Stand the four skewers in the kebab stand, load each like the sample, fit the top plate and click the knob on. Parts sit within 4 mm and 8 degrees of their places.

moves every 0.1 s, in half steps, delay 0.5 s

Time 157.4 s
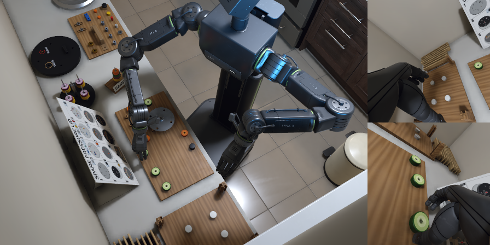C562 R462868407500600500499500400053t513506605i520572605m505572605r492533556l483533550e448806502 L545800370500600500564500577080t513510603i518411604m503410605r489410602l476412586e635758396

Ri500499500m500499500
Rt500503499i499496499m500496499r500500499
R500496502t501510498i499496499m500495498r500500497l500500498
R496482504t501508499m500496499
R491464511500502500500t501508498i500496499m500495499
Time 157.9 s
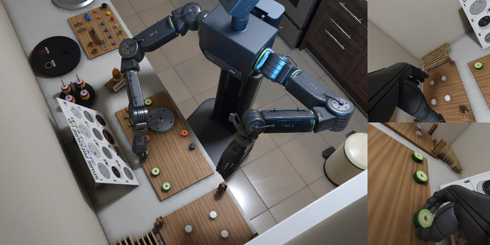C562 R462872407500600500499500400034t513516605i520562605m505563605r492533556l483533550e449808502 L545800370500600500564500577080t513510603i518411604m503410605r489410602l476412586e635758396

R468444530500510500500i500495499r500500498l500500498
R442430552500518500500t500509499r500500498e468458556
R415426572500526500500t500509499r500500498l501500498e463450579
R402428585500530500500t500510499m500495499r500500498l501501498
R394430592500532500500t500512498i499495500m500494499r500500498
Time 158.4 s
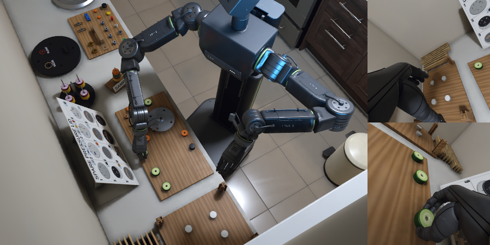C562 R461870408500600500499500400031t513517604i520560605m505561605r492533553l482533548e449807503 L545800369500600500564500577080t513510603i518411604m503410605r489410602l476412586e635758396

R390434594500532500500r500500498l500500498
R388434594500534500500i499493499m500493498r499501498l500500498
R390434594500534500500t501512498
R391434596500534500500
R391434596500534500500t501510498i500495499m500494498r500501499l500501499
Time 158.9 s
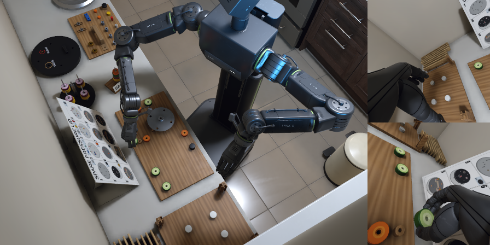C562 R447857420500600500483500401030t512517604i520559605m505560605r492533550l483534545e442799517 L545800370500600500564500577080t513510603i518411604m503410605r489410602l476412586e635758396

R389436596500534500500t501509498i500496499m500495498e503460574
R389438596500534500500t501508499m499496499r500501499
R387442596500534500500i499497499r500501500
R387450598500534500500t502512498i499495499m500494499l500500501
R385462598500536500500t502513497m500494498
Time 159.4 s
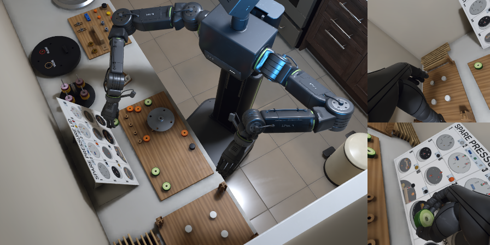C562 R425845438500600499462499408030t512517605i520558605m506560605r492534548l482534543e441792534 L545800370500600500564500577080t513510603i518411604m503410605r489410602l476412586e635758396

R383478601502536500500t502514497i499493499m500493498
R381494603502538500500t501512498i499494499
R381506603500536500500r500501499l500500499
R381512603500536502500t500510498m500494498
R381516603500536502500t500509499i500496499m500495499
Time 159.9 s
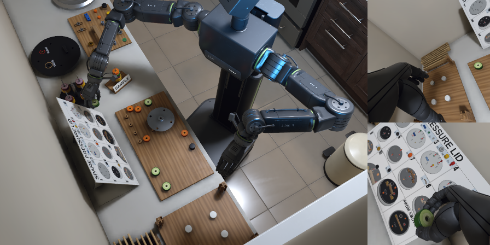C562 R403835456500600499442499419030t513517605i520559605m505560605r492535547l482535543e442786546 L545800370500600500564500577080t513510603i518411604m503410605r489410602l476412586e635758396

R383518601500538502500t500507499m500496499r500500501l500500501e495500488
R389518596500536502500t500506499i500497499m500497499r500499502
R407514579500530502500t500505499i500498500r500499503l501499502
R432510561502522502500l501499502
R461506537t501509499i499497500m500496499
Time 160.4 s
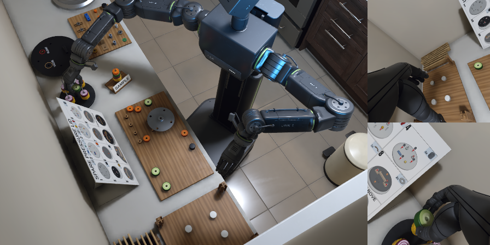C562 R380835475501600499424500435030t513517605i520558605m505560605r492536547l482535543e443786550 L544800370500600500564500577080t513510603i518411604m503410605r489410602l476412586e635758396

R481502519t501513498i499495499m500494499
Rt501512498r500500498l500501499
R500498502500502502500t501509499m500495499
Rt500507499i499496499m500496498
R502498500t500505499i500497499r500500501
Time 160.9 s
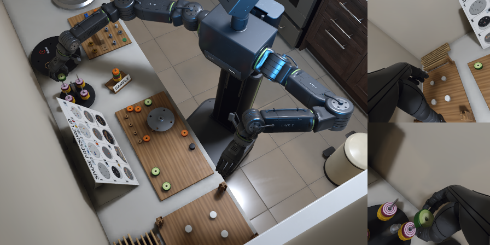C562 R363838489501600499414500450031t513516605i520559606m505560605r492535550l482534545e442786547 L544800370500600500564500577080t513510603i518411604m503410605r489410602l476412586e635758396

Rt500505499i500498499m500497499l500499501
R502500500t500504500m500498500r500499503l500499502
R502510498t501509498i499497499m500497499
R502522496t501514497i499495499m500494498r499500500
R502534496t501515497i499494499m500493498r500501498l500501498
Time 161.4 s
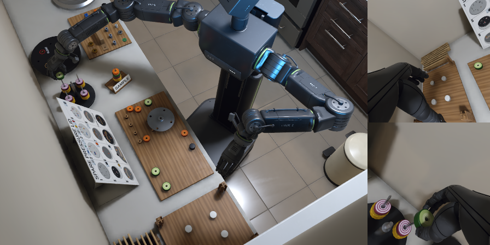C562 R362838490500600500413500451030t513516605i520558605m505560605r492535548l482535544e442787546 L544800370500600500564500577080t513510603i518411604m503410605r489410602l476412586e635758396

R502546498
R502562500r500501498
R502576500r500501498l500501499
R502574500t501512498
R502562502500500500500
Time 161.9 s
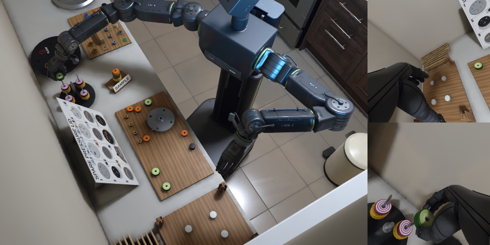C562 R362841490500600500413500451030t513517604i520558605m505560605r492535550l482534545e442788545 L544800370500600500564500577080t513510603i518411604m503410605r489410602l476412586e635758396

R502538502t501510498i499495499m499494498
Rt501509498i499496499m499495498
Rt501507499m500496499l501499500
Rt501508499r500500501
Rt501513498i500495499m500494498
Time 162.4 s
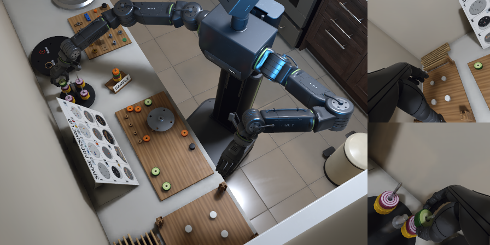C562 R362854490500600500413500451029t513517605i520558605m506559605r492536547l481535543e442793542 L544800370500600500564500577080t513510603i518411604m503410605r489410602l476412586e635758396

Rt501514497r499500500
Ri499494499
Rt501512498
R504498500t500511498i499495499r500500499l500501499
hold
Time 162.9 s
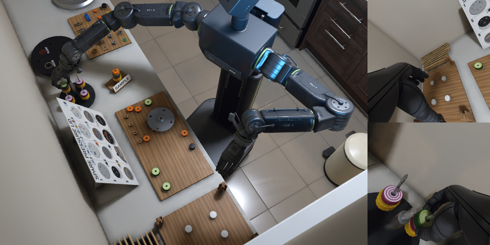C562 R362857490500600500413500451030t513516605i520558605m505559605r492536548l482535543e442794542 L544800370500600500564500577080t513510603i518411604m503410605r489410602l476412586e635758396

Rt500510498m500495499
Rt500509499i500496499
Rl500499501
Rt500508499m500495499r500500501
Rt501507499i499497500m500496499
Rt501506499i499498500m500497499r500499502l501500501
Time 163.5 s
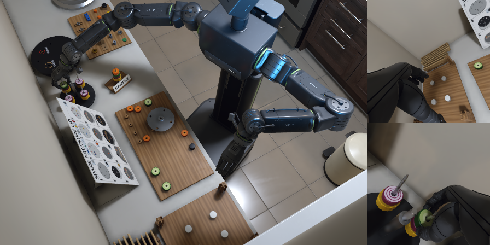C562 R362857489500600500413500451029t513517604i520558605m505559605r491536547l482535543e442794542 L544800370500600500564500577080t513510603i518411604m503410605r489410602l476412586e635758396

Rt500503500i500499500m500498500r500500501
R502496502t499500500i500499500m500499500r500500499l500500499
R502486502t500499500i500501500m500501500
R504470500t500499500i500502500m500502500
R512444493500498500500t500499500i500503500m500503500
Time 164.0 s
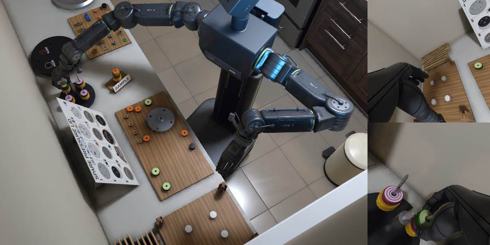C562 R362857489500600500413500451030t513516605i520558606m505559606r491536548l482535544e442794542 L544800370500600500564500577080t513510603i518411604m503410605r489410602l476412586e635758396

R525416480500496500500t500498500i500503500m500503500
R542394465500494500500t500493500i500509500m500508500r500499503l500500502
R561384450500492500500t500492499i500511499m500510499l500499503
R572380437500490500500t500494499r500498504l501499505e504458524
R579382430500488500500i500504500r500499505l501500503
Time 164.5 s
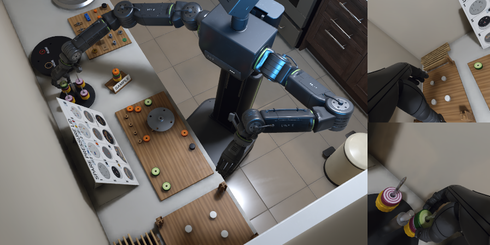C562 R362853489500600500413500451035t512514605i520560606m505562606r491535547l481534543e442792543 L544800370500600500564500577080t513510603i518411604m503410605r489410602l476412586e635758396

R583382428500486500500m500501500l500500503
R585384426500486498500
R587384426500486498500r500500502
R587388424500486498500t500501500l501500501
R589402422500486500500l501499501
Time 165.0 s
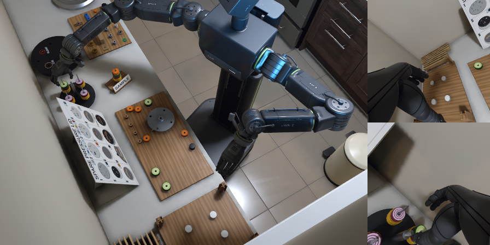C562 R372833480500600500416499446053t512506604i520572605m505572605r492533552l482534547e443785548 L544800370500600500564500577080t513510603i518411604m503410605r489410602l476412586e635758396

R589426422500486500500l501500501
R594462417500486500500l500500501
R598500413500486498500e489498457
R604532408500484498500e491504453
R606554406500484498500
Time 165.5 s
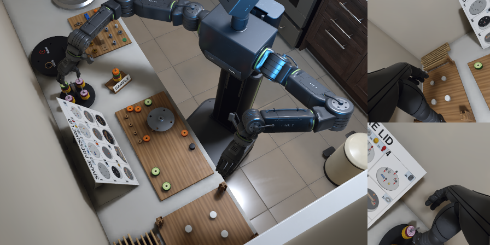C562 R388812466500600500421500439053t512506604i520572606m505572605r492533555l482533549e442780546 L544800370500600500564500577080t513510603i518411604m503410605r489410602l476412586e635758396

R606564406500484500500
R606570406500484500500
R606574406498484500500
R606574406498484500500
R606574408498484498500e504532416
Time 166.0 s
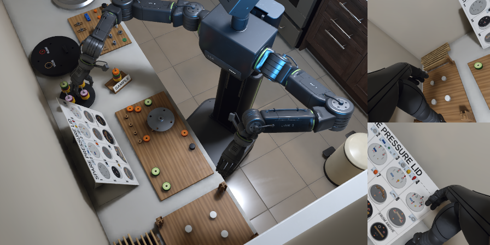C562 R406811449500600500427500432053t512507604i520572606m505572605r492533556l482533550e440780538 L545800370500600500564500577080t513510603i518411604m503410605r489410602l476412586e635758396

R606574408500484498500e508530413
R606572408500484500500e513532407
R606574408500482500500e519536404
R606572408498482500500e525540404
R606574408498484500500e533542399
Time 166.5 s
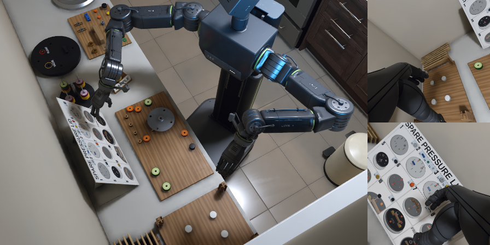C562 R426825430500600500434500425053t512507604i520572606m505572605r492533556l482533550e439785524 L545800370500600500564500577080t513510603i518411604m503410605r489410602l476412586e635758396

R606574408498484500500e541544397
R606572408498484500500e547542398
R606572408498484500500e555542400
R604572408498484500500e563542401
R600576411498484500500e571544403
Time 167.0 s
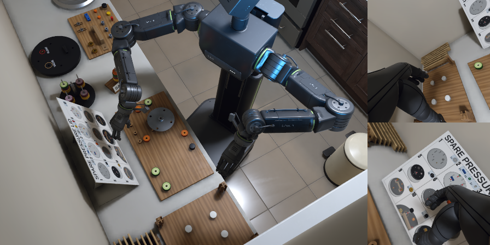C562 R446839412500600500443500418053t512507604i520572606m505572605r492533556l482533550e443792506 L545800370500600500564500577080t513510603i518411604m503410605r489410602l476412586e635758396

R592580417498486500500e578546408
R575580432498488500500e571542427
R551572456
R529554478
R512532493
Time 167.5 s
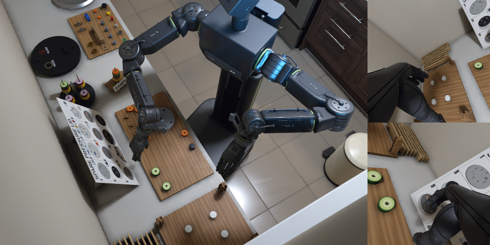C562 R466853394500600500452500412053t512507604i520572606m505572605r492533556l482533550e453800487 L545800370500600500564500577080t513510603i518411604m503410605r489410602l476412586e635758396

hold
hold
R500500502500500500500
hold
hold
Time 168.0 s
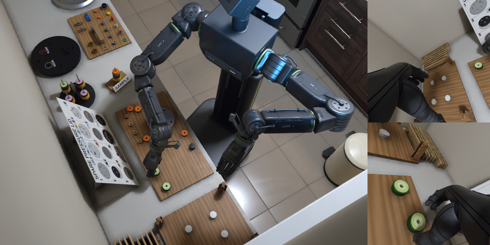C562 R476866385500600500457500410053t512507604i520572606m505572605r492533556l482533550e463806478 L545800369500600500564500577080t513510603i518411604m503410605r489410602l476412586e635758396

R498516502t500507501i500495500m500494500
R498530502t500512501i500490500m500489500
R498532502t500511500i500489500m500488500
R498524504t501503500i500499500m500499500
Rt501508498i499497499m500497499r500501498l500500498
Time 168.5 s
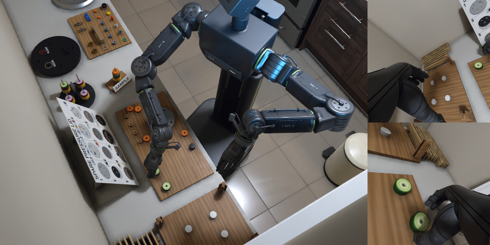C562 R476867385500600500457500410053t512507604i520572606m505572605r492533556l482533550e464807477 L545800369500600500564500577080t513510603i518411604m503410605r489410602l476412586e635758396

Rt501512498i499496499m500495499r500500497l501500498
R500498502t501512498i499494499m500493499
R500494502i500494499m500493498r500500498l501500498
R498482504t500509498i500495499m500494498r500500498
R493470511t500507499i500496500m500495499r500500498l500500498
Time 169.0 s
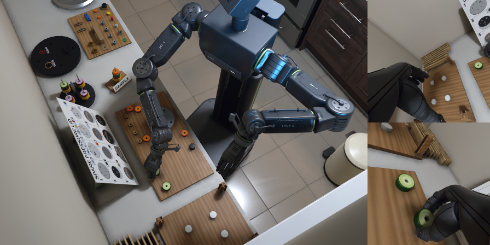C562 R476872385500600500457500410034t513517605i520563606m505564605r492534555l482533550e465809477 L545800369500600500564500577080t513510603i518411604m503410605r489410602l476412586e635758396

R474456532500506500500r500500498l500500498
R452450560500510500500r500500498
R430452583500516500500r500500498l500500498e433474573
R417458602500520500500t500509498r500501498e428474591
R408462611500522500500t500510498i499496499m500494499l500501498e431474601
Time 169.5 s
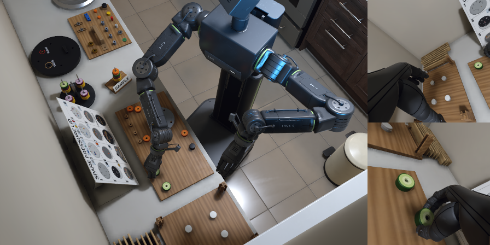C562 R475870385500600500457500410030t513519604i520561605m505562605r492534552l482533547e464808478 L545800369500600500564500577080t513510603i518411604m503410605r489410602l476412586e635758396

R406466615500522500500t500512497m500494498r500501499e437474605
R404468615502522500500r500501499
R404468615502522498500l500501499
R402468615502522498500t501511498i500495499
R402468617502524500500
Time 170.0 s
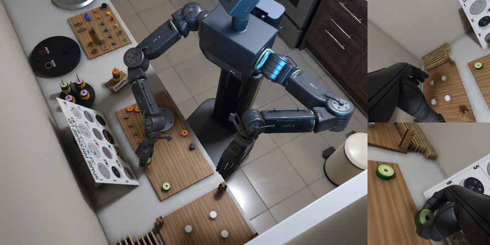C562 R463862399500600499448499414030t513519604i520561606m505562605r492534549l482534544e453804491 L545800370500600500564500577080t513510603i518411604m503410605r489410602l476412586e635758396

R404468617500524500500r499501499e475470606
R404468615500524500500e482466608
R404468615500522500500e487464605
R404470615502522500500
R406468615502522500500t500507498i499497499m500496499
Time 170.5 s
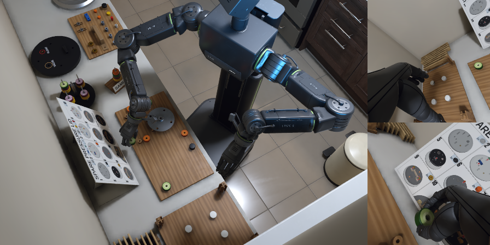C562 R445856420500600500436500423029t513519604i520561605m505562605r492535548l482535543e443799512 L545800370500600500564500577080t513510603i518411604m503410605r489410602l476412586e635758396

R406468613502522500500
R404468613500522500500
R404468613500522500500
R404468615500524500500
R406468615500524500500
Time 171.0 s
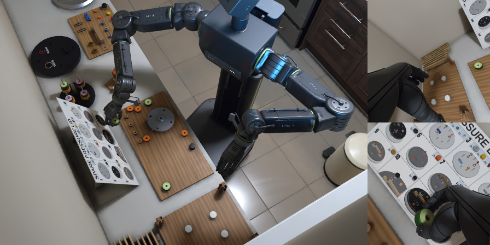C562 R426850442500600500425500433030t513519604i520561605m505562605r491536547l482535542e441793533 L545800370500600500564500577080t513510603i518411604m503410605r489410602l476412586e635759396

R406470615500524500500
R406472613500522502500t501508499i500498500
R404472613500522502500t501509499i500497500m500495499
R404476615502522502500t501510498i500496500
R406478613502522500500t501511497i500495499m500494498
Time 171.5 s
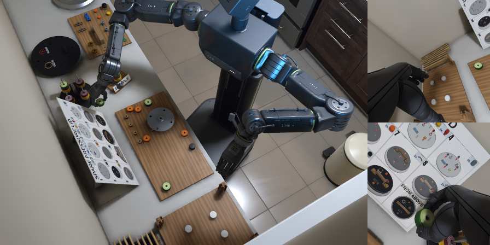C562 R408844463501600500416500445030t513519604i520561605m505562605r491536547l482535542e443788550 L545800370500600500564500577080t513510603i518411604m503410605r489410602l476412586e635758396

R411482607500522500500
R428488589500518500500t501512498i499494499m500492498
R447490566500514502500
R469494540
hold
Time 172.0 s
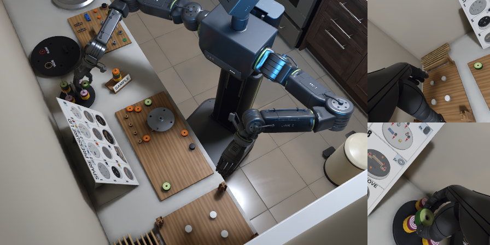C562 R389840485500600500409500458030t513519604i520561605m505562605r491536547l482535542e447784560 L544800370500600500564500577080t513510603i518411604m503410605r489410602l476412586e635758396

Rt500509498i500497499m500495499
hold
hold
hold
R504510502
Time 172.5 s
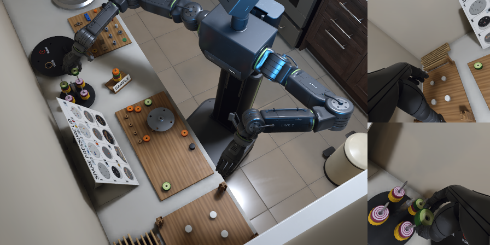C562 R378838497500600500406500466029t513519605i520560605m505561605r491536547l482535542e448784563 L544800370500600500564500577080t513510603i518411604m503410605r489410602l476412586e635758396

R506522502
R508536501
R506546500
R504564500e493508486
R504576500
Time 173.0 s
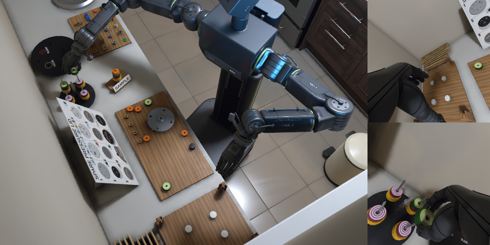C562 R378838497500600500406500466030t513519605i520561605m506562605r491536547l482535542e448784563 L544800370500600500564500577080t513510603i518411604m503410605r489410602l476412586e635758396

R504574500
R502562502
R502538502
hold
R502506502500502500500
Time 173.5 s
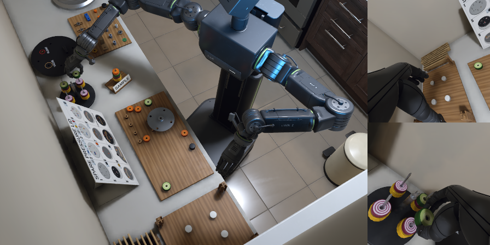C562 R379848497500600500406500466030t513519605i520561605m506562605r491536547l482535542e448785562 L544799370500600500564500577080t513510603i518411604m503410605r489410602l476412586e635758396

hold
hold
hold
R502498500t501507499i500498500m500496499
R502494500t500502500i500499500m500499500
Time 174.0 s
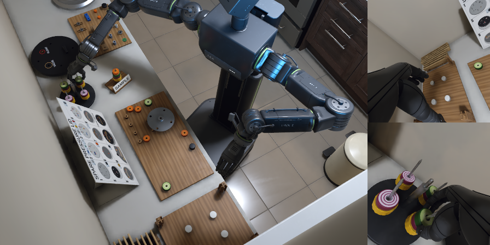C562 R379856497500600500406500466030t513519605i520561605m506562605r491536547l482535542e447787560 L544800370500600500564500577080t513510603i518411604m503410605r489410602l476412586e635758396

R502480500t500499500i500501500m500501500
R504460500t500499500i500501500m500501500
R512432499498496500500t500498500i500502500m500502500
R524412496498492500500t500498500i500503500m500502500
R540416493496486498500t500494500i500506500m500505500r500499501l500500501
R557434488496480498500t500490500i500509500m500508500r500498503
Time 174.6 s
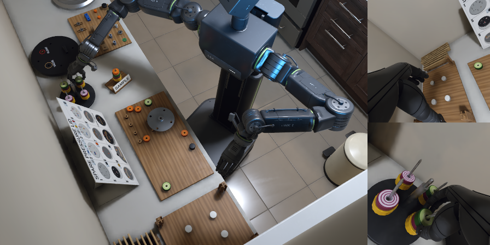C562 R379856497500600500406500467032t513518605i521562605m506563606r491536547l482535542e447787560 L544800370500600500564500577080t513510603i518411604m503410605r489410602l476412586e635758396

R581468480494472496500r500499505l501498504
R604496475492462495500l501497504
R624518469489456493500i499501500r500500502l501498504
R638532466489450493500r500500502l500500503
R646538464489448491500
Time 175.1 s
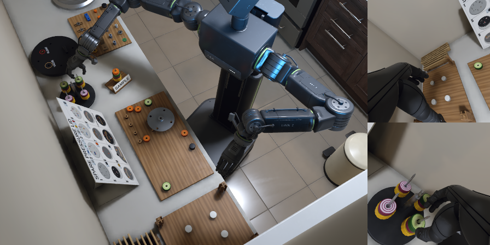C562 R384843496500600498408500462044t513512605i521568605m506569606r491535548l481535543e450783565 L545800370500600500564500577080t513510603i518411604m503410605r489410602l476412586e635758396

R648540463489448489500r500500502l500500502
R650540463489448489500r500500502
R650542463489446487500
R650542461489446487500
R648542461491446487500
